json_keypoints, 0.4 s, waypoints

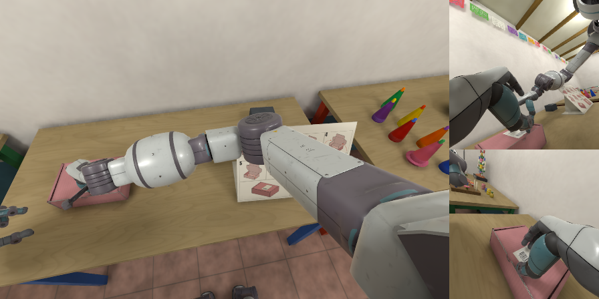R 494 429 881, 4 31 -95, 75 61 24, 47, tips 20 27 152, 29 94 155, 6 94 154. L 347 517 979, 32 -83 -45, -45 29 -85, 39, tips 21 -17 153, 22 -99 154, 9 -54 93. Base. Head -9 54. Camera 109 -13 1532, 58 -9 -81, -16 -99 0
{"right": {"points": [488.3, 392.0, 995.0, 468.4, 408.7, 873.2, 518.7, 449.7, 888.9], "thumb": [20.1, 26.8, 152.4], "index": [29.5, 93.6, 154.9], "middle": [5.8, 94.4, 154.3]}, "left": {"points": [309.2, 617.0, 1033.2, 333.9, 525.4, 954.0, 360.3, 508.3, 1004.1], "thumb": [21.0, -17.0, 153.2], "index": [21.5, -98.6, 154.5], "middle": [8.6, -54.5, 92.8]}, "base": [0.0, 0.0, 0.000], "head": [-0.163, 0.947]}

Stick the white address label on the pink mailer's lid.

{"right": {"points": [455.1, 377.1, 1026.6, 432.2, 391.8, 903.8, 489.1, 438.0, 921.9], "thumb": [23.4, 17.8, 153.6], "index": [29.5, 93.8, 154.9]}, "left": {"points": [309.6, 617.9, 1032.5, 334.1, 526.3, 953.1, 360.8, 509.1, 1003.7], "thumb": [21.3, -16.9, 153.2], "index": [21.5, -98.9, 154.5], "middle": [8.5, -54.5, 92.0]}, "base": [-0.2, 0.1, 0.000]}
